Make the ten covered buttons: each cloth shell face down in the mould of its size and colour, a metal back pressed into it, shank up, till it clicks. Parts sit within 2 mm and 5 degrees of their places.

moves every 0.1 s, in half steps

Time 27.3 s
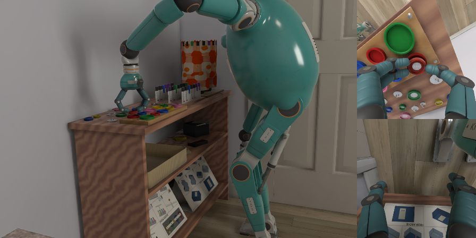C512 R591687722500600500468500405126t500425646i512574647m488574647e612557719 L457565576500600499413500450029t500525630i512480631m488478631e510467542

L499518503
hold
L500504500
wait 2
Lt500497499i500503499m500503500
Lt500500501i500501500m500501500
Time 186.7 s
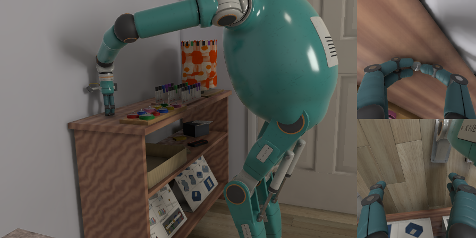C512 R597687656500600500447500415126t500425646i512574647m488574647e617557649 L426573612500600499471501596013t500516630i512486631m488487631e460488552

Lt500496496i500503497m500503497
hold
Lt500495498i500504499m500504499
hold
hold
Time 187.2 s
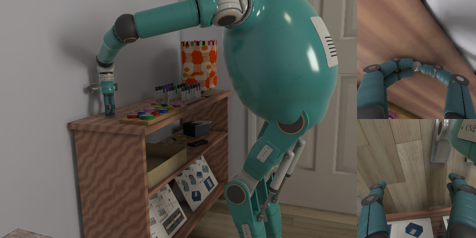C512 R597687656500600500447500415126t500425646i512574647m488574647e617557649 L426573612500600499471501596013t500516629i512486631m488486631e460488552

Li500504498m500504498
hold
hold
L500496500
L499490498
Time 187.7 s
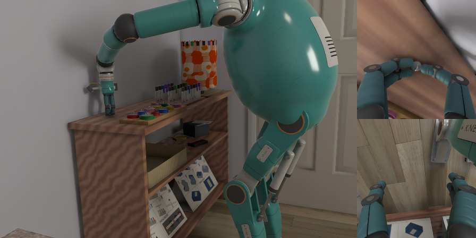C512 R597687656500600500447500415126t500425646i512574647m488574647e617557649 L426573612500600499471501596013t500516629i512486631m488487631e460488552

L508478494
L523464488
L544460477
L565464464
L577472458
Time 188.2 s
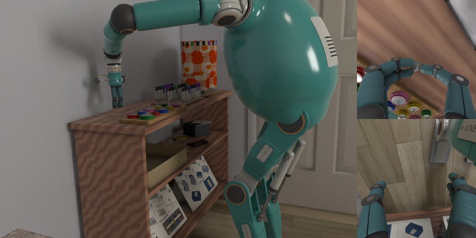C512 R597687656500600500447500415126t500425646i512574647m488574647e617557649 L437564606499600499470500596013t500516629i512486631m488487631e459482541

L584480457
L585486456
L585488456
L585490456e513474451
L585492456
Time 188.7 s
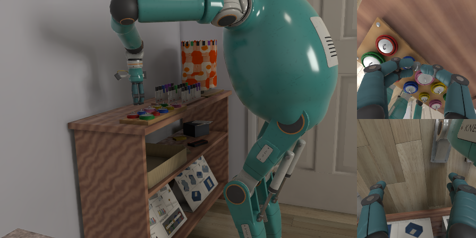C512 R597687656500600500447500415126t500425646i512574647m488574647e618557648 L461560593499600500470500596013t500516629i512486631m488487631e463475525

L582494458
L573498462
L556504469
L536508479
L521510489
